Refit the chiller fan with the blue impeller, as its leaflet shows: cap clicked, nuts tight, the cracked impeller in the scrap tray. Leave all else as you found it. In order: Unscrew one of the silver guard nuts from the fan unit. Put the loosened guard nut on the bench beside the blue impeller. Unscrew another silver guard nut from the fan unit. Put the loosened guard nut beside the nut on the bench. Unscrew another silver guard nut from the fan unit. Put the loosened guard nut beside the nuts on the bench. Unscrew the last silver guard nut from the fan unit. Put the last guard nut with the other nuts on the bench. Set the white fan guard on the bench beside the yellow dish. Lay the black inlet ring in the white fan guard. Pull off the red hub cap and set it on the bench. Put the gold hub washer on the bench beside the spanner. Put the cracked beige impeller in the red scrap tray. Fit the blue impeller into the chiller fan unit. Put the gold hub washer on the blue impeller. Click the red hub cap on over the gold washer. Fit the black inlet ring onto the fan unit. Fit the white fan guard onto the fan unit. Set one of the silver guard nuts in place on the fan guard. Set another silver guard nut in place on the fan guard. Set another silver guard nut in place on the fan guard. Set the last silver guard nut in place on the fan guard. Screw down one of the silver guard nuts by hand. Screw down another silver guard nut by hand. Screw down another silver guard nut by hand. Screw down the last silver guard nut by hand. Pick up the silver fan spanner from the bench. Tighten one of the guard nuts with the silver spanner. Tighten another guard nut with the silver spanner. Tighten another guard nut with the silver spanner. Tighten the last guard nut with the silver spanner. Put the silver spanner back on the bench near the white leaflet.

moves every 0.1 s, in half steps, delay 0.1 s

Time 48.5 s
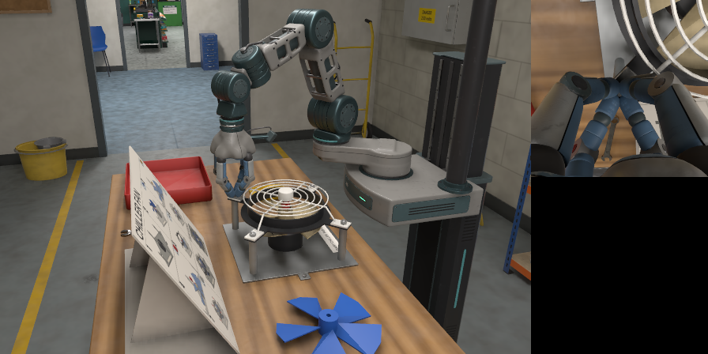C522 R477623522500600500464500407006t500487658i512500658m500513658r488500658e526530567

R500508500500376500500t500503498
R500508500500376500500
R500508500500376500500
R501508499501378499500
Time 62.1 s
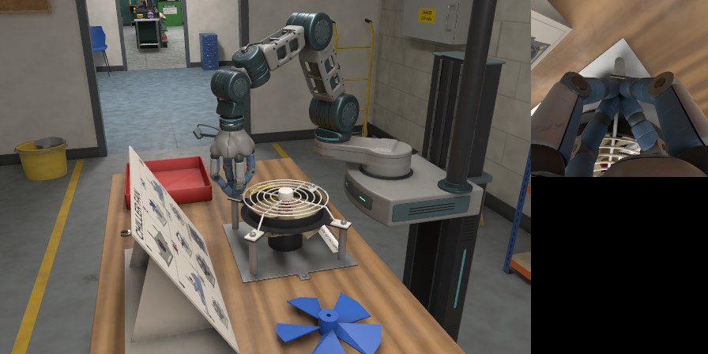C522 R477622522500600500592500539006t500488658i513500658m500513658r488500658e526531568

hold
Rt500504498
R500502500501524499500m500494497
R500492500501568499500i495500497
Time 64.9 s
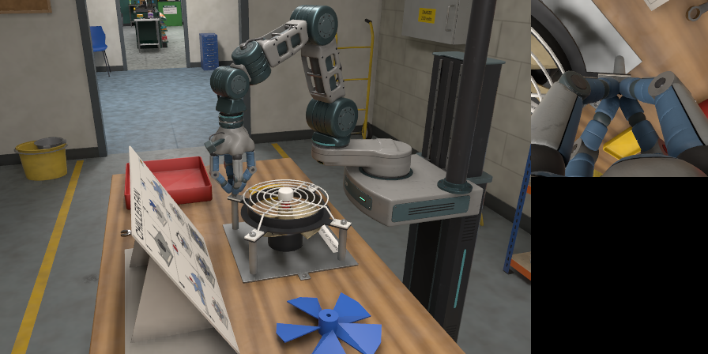C522 R477621522500600500490500599006t500487657i513500658m500513658r487500658e529527563

R500500500501612501500
R500500500501612501500
R500506500500588500500
R500516500500544500500
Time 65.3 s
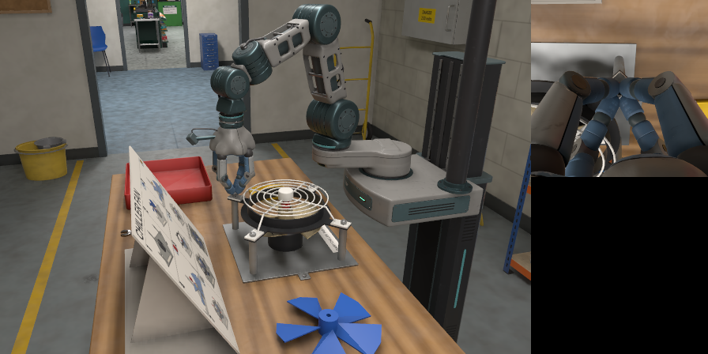C522 R477621522500600500562499579006t500487657i513500658m500513658r487500658e530526560

R500518500500484500500
R500510500500426500500e491504511
R501508501500390500500m500499500r501500499
R501508501500378500500t500501500
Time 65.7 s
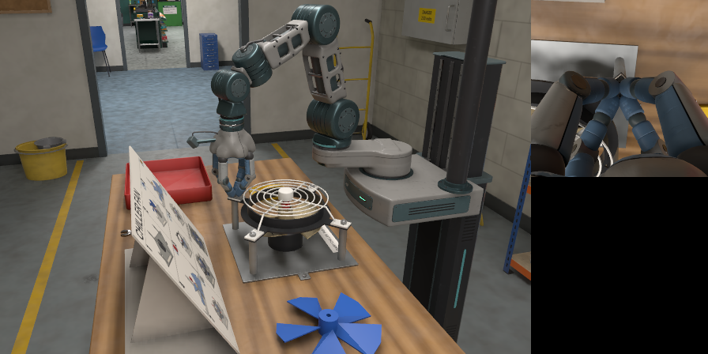C522 R477622522500600501537500593007t500487657i513500658m500513658r487500658e529527561

R500508500500376500500
R500508500500374497500m500498500r502500499
R499508501500374497500i498500500
R500508500501376499500
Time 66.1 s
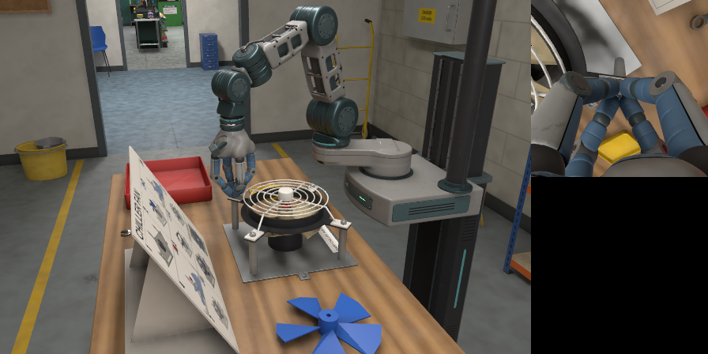C522 R477622522500600500441500580006t500487658i513500658m500513658r487500658e528528563

R500508500500376500500m500498499
R500508500500376497500t500502499r503500499
R500508500500374497500i498500499m500497499
R500508500501374499500
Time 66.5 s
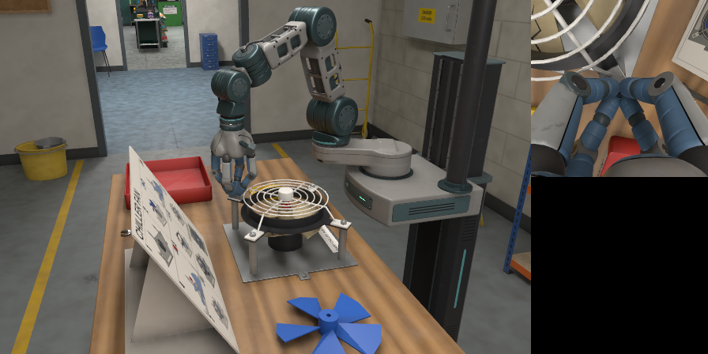C522 R477622522500600500400500504006t500488658i513500658m500513658r487500658e528528565

R500508500500376500500
R500508500500376500500i497500499e493510510
R500508500501376499500r504500499
R500508500501376499500m500497498
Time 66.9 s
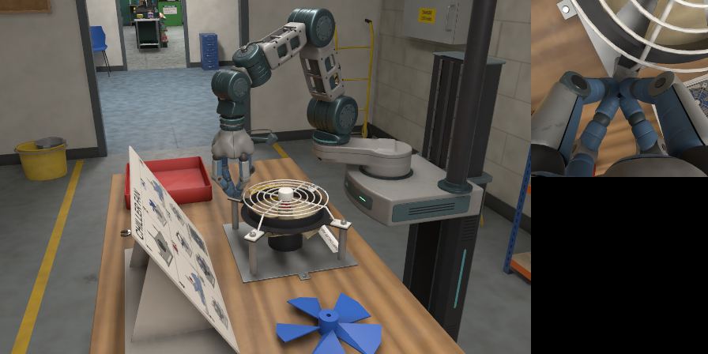C522 R477622522499600500427500432006t500487658i513500658m500513658r487500658e527529566

R500508500501376499500
R500508500501376499500
R500508500501376499500t500502499
R500508500501374499500
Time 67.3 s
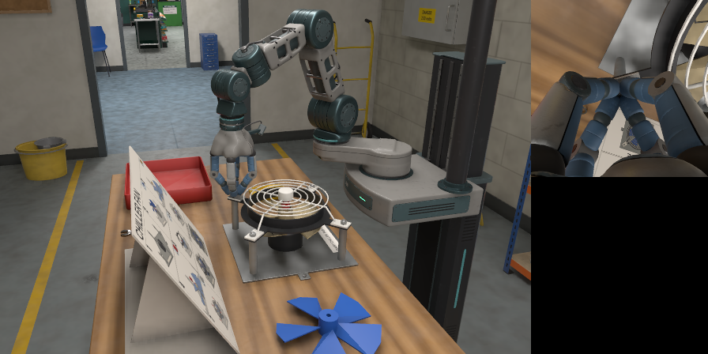C522 R477622522500600501518501402006t500488658i513500658m500512657r487500658e527530567

R501508499500374500500r504500498
R501508499499376499500t500503499i496500498
R500508500501376499500
R500508500501376499500r504500498
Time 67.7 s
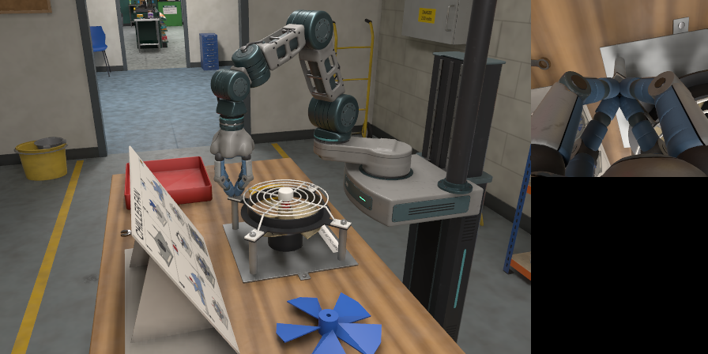C522 R477622522500600500589500454006t500488658i513500658m500513657r488500658e526531568

R501508499500376500500m500496499
R501508501500376500500
R501508501500402500500
R500508500501450499500i495500498
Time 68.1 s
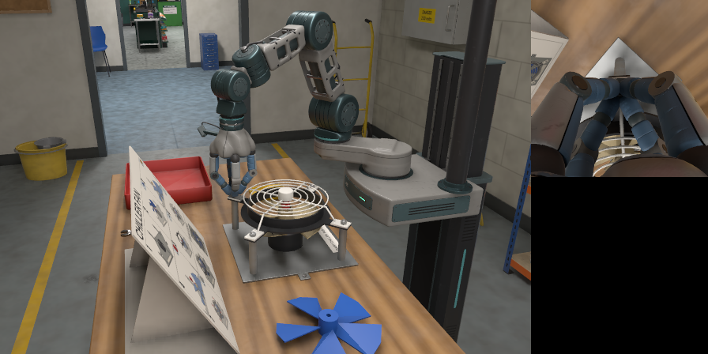C522 R477622522500600500594500534005t500488658i513500658m500512658r488500658e526531568

R500508500501484499500
Rm500496498
hold
R501506501500506500500r505500498
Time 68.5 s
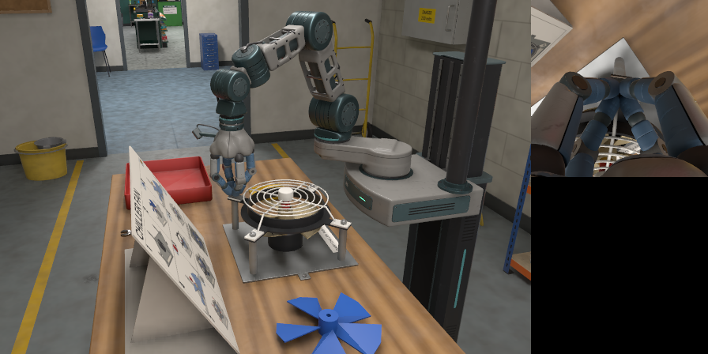C522 R477622522500600501592500540005t500488658i512500657m500512658r488500658e526531568

R501498501500544500500
R500488500500586500500e503500506
R500488500500608500500t500501499i497500499m500497499e501500504
R501494501500614500500t500500499i499500500m500499500r501500500e501498501
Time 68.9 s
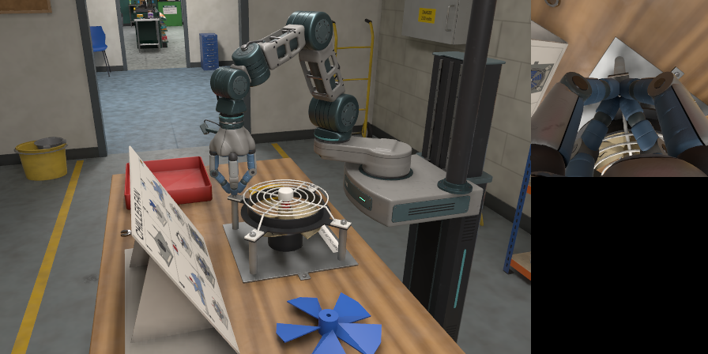C522 R477620522500600500599500488004t500488657i512500657m500512657r489500657e527531569

R501500499500614500500t500499500i501500500m500500499r499500500
R499500499500612500500m500500499
R500500500500612500500
R500500500500614500500t500501500i499500500m500499500
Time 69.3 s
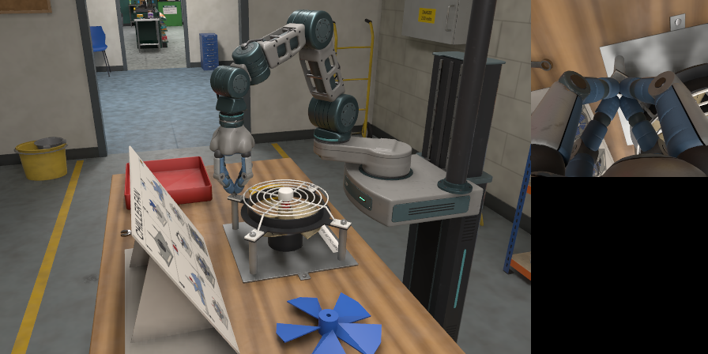C522 R477620522500600500558500418007t500487658i513500658m500513657r487500658e527530568

R500500500500614500500
R500500500500612500500r501500500
R500500500500612500500
R500500500500614500500
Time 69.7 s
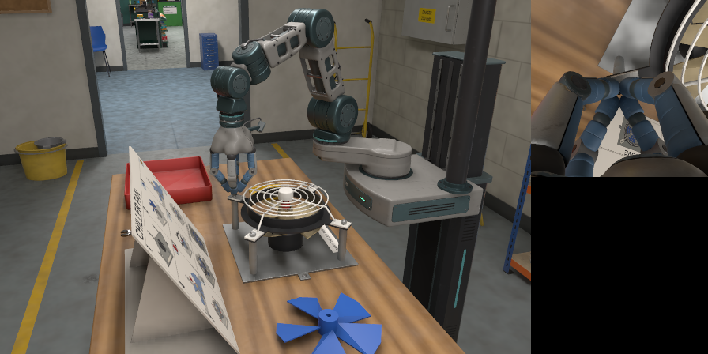C522 R477620522500600500478500402006t500487658i513500658m500513658r487500658e527529567

R500500500500614500500
R500500500500612500500
R500500500500612500500e499502499
R500500500500612500500
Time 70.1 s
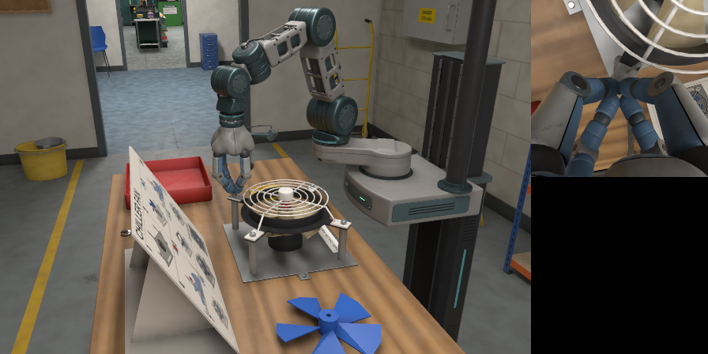C522 R477620522500600500418500442006t500487658i513500658m500513658r487500658e528528566

R500500503500612500500
R500500500500612500500
R500500500500614500500
R500500500500614500500
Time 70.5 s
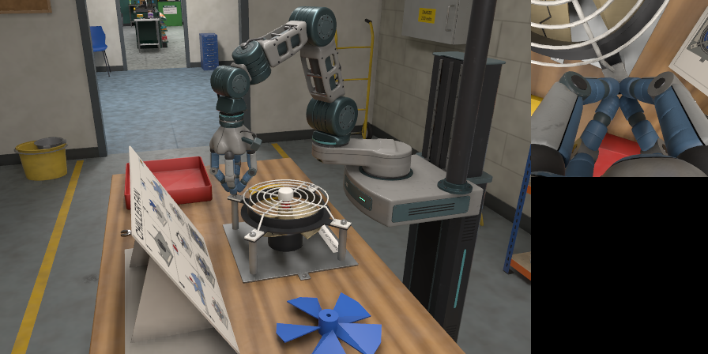C522 R477620522500600500402500521006t500487658i513500658m500513658r487500658e528528565

R500500500500612500500
R500500500501612501500
R500500500501612501500
R500500500500612500500e503498497
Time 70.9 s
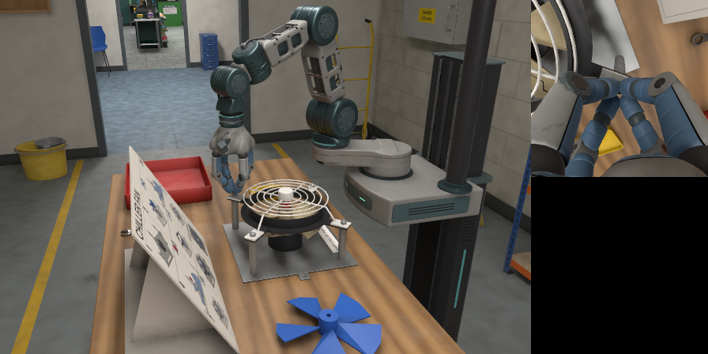C522 R477620522500600501460499591006t500487658i513500658m500513658r487500658e529527563

R500500500500612500500
R500500500500614500500
R501500499501614501500
R500502500501606501500
